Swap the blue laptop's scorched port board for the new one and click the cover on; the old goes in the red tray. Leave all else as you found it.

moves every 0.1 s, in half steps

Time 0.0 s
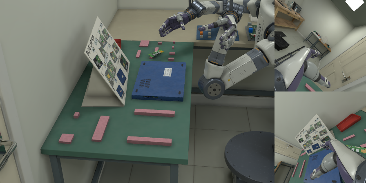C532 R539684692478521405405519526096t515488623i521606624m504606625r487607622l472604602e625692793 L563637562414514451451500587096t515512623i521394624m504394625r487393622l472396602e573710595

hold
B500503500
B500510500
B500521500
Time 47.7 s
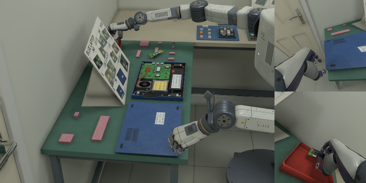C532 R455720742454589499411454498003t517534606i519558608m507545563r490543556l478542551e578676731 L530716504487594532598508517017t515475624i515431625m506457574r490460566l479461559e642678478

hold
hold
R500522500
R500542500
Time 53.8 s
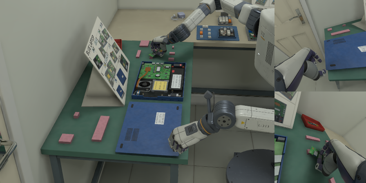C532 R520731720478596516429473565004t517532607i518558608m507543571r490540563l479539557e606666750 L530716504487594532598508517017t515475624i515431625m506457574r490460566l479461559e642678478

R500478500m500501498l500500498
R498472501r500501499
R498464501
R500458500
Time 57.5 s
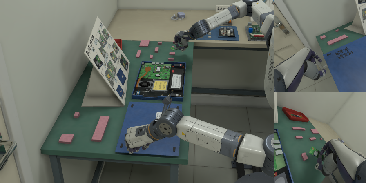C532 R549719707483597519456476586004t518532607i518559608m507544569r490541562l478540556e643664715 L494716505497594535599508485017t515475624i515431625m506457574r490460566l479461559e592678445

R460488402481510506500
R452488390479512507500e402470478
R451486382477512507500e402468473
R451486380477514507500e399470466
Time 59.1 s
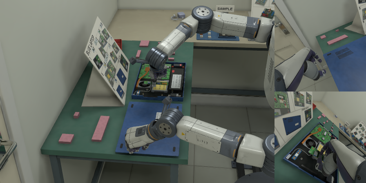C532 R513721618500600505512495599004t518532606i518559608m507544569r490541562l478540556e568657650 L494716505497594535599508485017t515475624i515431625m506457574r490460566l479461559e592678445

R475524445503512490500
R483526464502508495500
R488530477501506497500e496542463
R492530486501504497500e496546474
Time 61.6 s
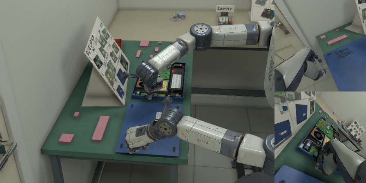C532 R509731611507600507518492598004t518532607i518559609m507544569r490541562l478540556e565670633 L494716505497594535599508485017t515475624i515431625m506457574r490460566l479461559e592678445

R500502500t500497500i500503500
R500496500
R500488500t500498500
R500476500i500502500
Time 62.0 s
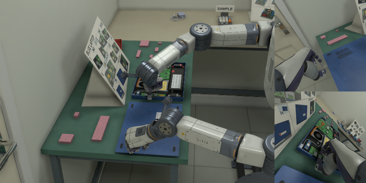C532 R509730611507600507518492598008t518530606i518562609m507544569r490541562l478540556e565670633 L494716505497594535599508485017t515475624i515431625m506457574r490460566l479461559e592678445

R500468500t500501500m500500502r500500502l500500502e500474500 Le500500500
R500462500i500501499m500499504e498464496
R500460500r500500502e498462494
R500472500r500500502l501500502e499478498
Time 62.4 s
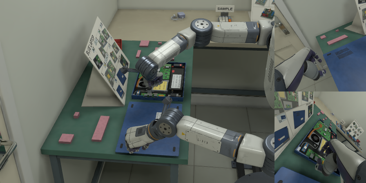C532 R509724611507599507518492598007t518531606i518563608m507543573r490541564l478539557e565664633 L494716505497594535599508485017t515475624i515431625m506457574r490460566l479461559e592678445

R500488500m499500501e498490496
hold
Rr500499501l500500501
Rm500500501
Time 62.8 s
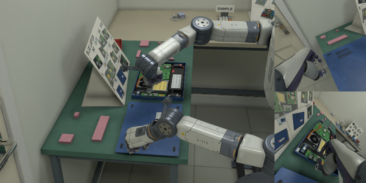C532 R509722611507599507518492598007t518531606i518563608m506543574r490540566l479539559e565663633 L494716505497594535599508485017t515475624i515431625m506457574r490460566l479461559e592678445

Rt500499501i499501502
Rt501493508i498509511
Rt501481517i497525517
Rt500468517i497534514
Rt498467509i500528505
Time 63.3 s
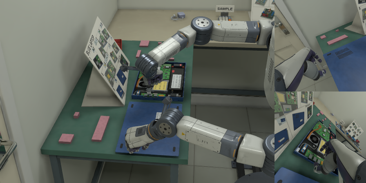C532 R509722611508599507518492598038t519512623i514589626m506543574r490540566l478539560e565663633 L494716505497594535599508485017t515475624i515431625m506457574r490460566l479461559e592678445

Rt498477500i501517498
Rt497488498
hold
hold
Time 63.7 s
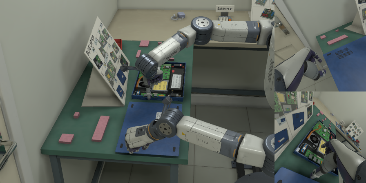C532 R509722611508599507518492598068t516489623i515602625m506543574r490540566l478539560e565663633 L494716505497594535599508485017t515475624i515431625m506457574r490460566l479461559e592678445

hold
R500498500496496502500t500511501i499488500
R500494500493490505500t500516501
R503490501487480512500t500515501i500489500
R503486501482470518500t500512500i500490500
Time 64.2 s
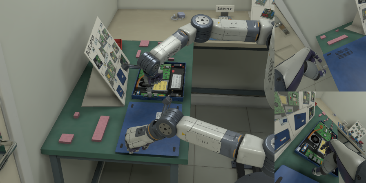C532 R509721611504600503512496599049t515503624i515590625m506543574r490540566l478539560e565661637 L494716505497594535599508485017t515475624i515431625m506457574r490460566l479461559e592678445

R503486501480466519500t500513500i500487500
R502486499483466516500t500513500i500488500
R502490495486464514500t500511500i500488500
R500492494489458515500t500509500i500495500e519478557
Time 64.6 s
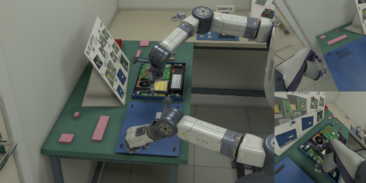C532 R509719610493599491489508599028t515517625i515576625m506543574r490540566l478539560e568657651 L494716505497594535599508485017t515475624i515431625m506457574r490460566l479461559e592678445

R499494492491452515500t500508500i500495500
R499496492493444516500t500499500i500497500
R497496488496438517500t501500499i501493499m500500498r500500498l500500498
R497498486497430519500t500501500i500498500m500501500r499500500l501500500
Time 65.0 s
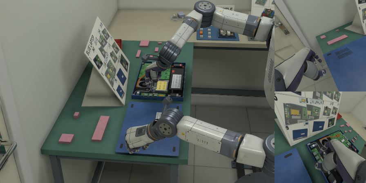C532 R509718608488598484459510591021t515522625i515571626m506543574r490540566l478539560e572654662 L494716505497594535599508485017t515475624i515431625m506457574r490460566l479461559e592678445

R498500484499426518500t500505499i500497499m500500498r500500499l501500499e526498558 L500502500
R498502484501424519500t500501500i499500500m500500501r500500501l500500501e528502558 L500506500
R496504484501428519500t500502500i500496500m500500499r500500499l500500499e528502553 L499512498
R497506486501434517500i500499500m500500501r500500501l500500501 L498520496
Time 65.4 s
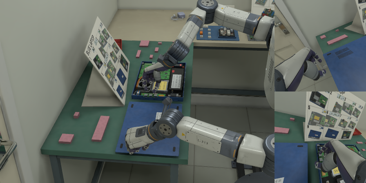C532 R508718605486596477417501556017t515524624i515568625m506543573r490540565l479539559e577654672 L494717505497594535599508485017t515475624i515431625m506457574r490460566l479461559e592678445

R496508491499446513500t500503500i500498500m500500499r500500499l500500499 L498522496
R497510493498456512500t500500501i500502500m500500501r500500501l500500501 L498524496
R498514494496464510500t500499500 L498522496
R498516496495470509500t500499500 L498520496500498500500
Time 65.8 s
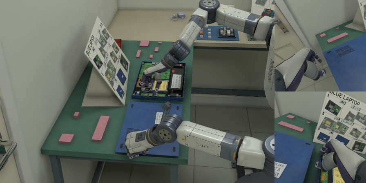C532 R507720603486595472404494526016t515525625i515568625m506543573r490540566l478539559e581657679 L494721504497594535599508485017t515475624i515431625m506457574r490460566l479461559e592679445

R499518498494476507500 L499516498
R500514500496482506500 L500510500
R500508500
hold
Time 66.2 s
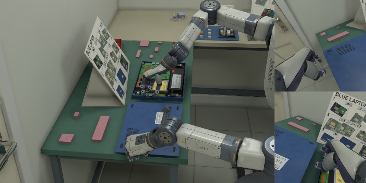C532 R507722602486594467401491514016t515525624i515569625m506543574r490540566l478539560e583660683 L494723504497594535599508486017t515475624i515431625m506457574r490460566l479461559e593680445

L500500500
hold
hold
R499512498e495500493 L499510503
R498526496 L500522504
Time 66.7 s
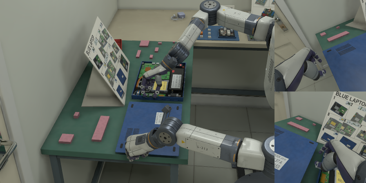C532 R507724602486593467401490514016t515525624i515569625m506543574r490540566l478539560e583661682 L494724504497594535599508486017t515475624i515431625m506457574r490460566l479461559e592680445

R498534494 L500532504
R498534494 L500530506
R498520486 L503518514
R499508477 L505506524
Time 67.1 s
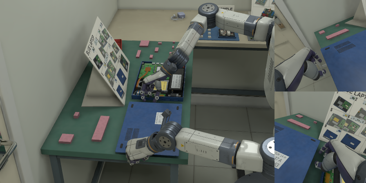C532 R507729600486593467401491514016t515525624i515569625m506543574r490540566l478539560e581664681 L494729506497594535599508486017t515475624i515431625m506457574r490460566l479461559e592682446

R498500473 L504500526
R497500477 L503500523
R497500486 L502500514
hold
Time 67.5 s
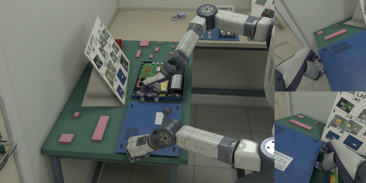C532 R506729597486594468402491514016t514525624i515569625m506543574r490540566l478539560e579665678 L494729509497594535599508487017t514475624i515431625m506457574r490460566l479461559e591682447

R500494494 L501494508
R501488493 L500488506
R501474493e498480496 L500474506t502500500
R502462495t502500500e502472499 L500462506
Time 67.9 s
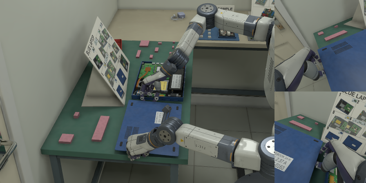C532 R506726597486594468402491515016t513525624i515569625m506543574r490540566l478539560e579663678 L494726509497594535599508487017t513475624i515431625m506457574r490460566l479461559e591681446

R500454496e504466500 L501454508
R502458495t503500500e505472502 L503458507t503500500
R500468494e502482499 L500470506
hold
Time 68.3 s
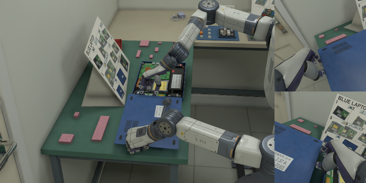C532 R506720597486594468402490515016t514525624i515569625m506543574r490540566l478539560e580658678 L494719510497594535599508487017t514475624i515431625m506457574r490460566l479461559e591680446

Rt504500501i501499501 Lt504500500
L500498506i501501501
hold
Rt504500500
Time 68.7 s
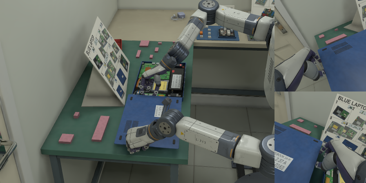C532 R506720597486594468402491515017t514525625i515569626m506543574r490540566l478539560e580658678 L494719510497594534599508487017t514475624i515431626m506457574r490460566l479461559e591680446

R503494501 L503494514i501501500
R505490513 L504490526t504499500i501500500
R509484537t504500500 L509486553
R513482568i500499499 L513482583t504499500
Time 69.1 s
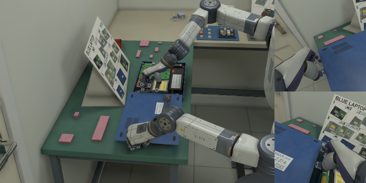C532 R507718600486594468402491515017t515524625i515569626m506543574r490540566l478539560e582658681 L495718513497594535599508487017t514475624i515431626m506457574r490460566l479461559e590680447

R517484599e560488568 L518484612i501501499
R521490619e574488575 L520490632
R523496629i501500500 L522498642
R523500629t505501500i501500500 L522500642e435518557
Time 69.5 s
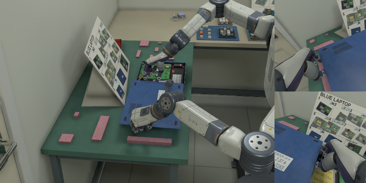C532 R511717625486594468402490515017t515524625i515568625m506543574r490540566l478539560e596656695 L498717538497594535599508487016t515475624i515431625m506457574r490460566l479461559e580683454

R523500629 L522500642t504500500e430516568
R523498629 L523500644
R525500630499500498500t504501499 L524500643501504502500
R524500631e581506540 L524500643t505499501
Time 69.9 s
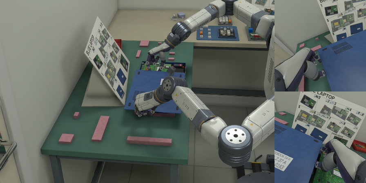C532 R515717647487594468402491515016t515524624i515568625m506543574r490540566l478539560e612658706 L502717560497594535599508486017t515476624i515431625m506457574r490460566l479461559e568686467

R523500629e576508533 L523500644
R522498627t504501500e574508528 L522500642i500500501
R522500627t501500500 L524502642
R521504625m500500499r500500499l501500499 L525504639e456508613
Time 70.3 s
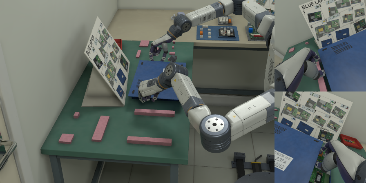C532 R519718676487594468402491515016t515525624i515569625m506543574r490540566l478539560e627660712 L506717589497594535599509485017t515475625i515431626m506457574r490460566l479461559e557690487

R518510607t500500501 L522510621
R513520579501500502500 L517520593t505499499
R508524546 L512524560
R503518523 L506520536i500501499
